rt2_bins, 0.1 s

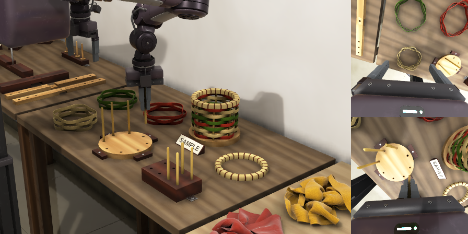R 388 -61 152, 0 -1 -100, 88 -47 0, 6. L 373 285 236, 0 0 -100, 26 -97 0, 110. Base. Camera -565 -1444 821, 56 73 -39, 79 -61 -1

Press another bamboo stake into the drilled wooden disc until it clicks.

0 134 140 123 128 128 128 255 128 128 128 128 128 128 0 128 128 128
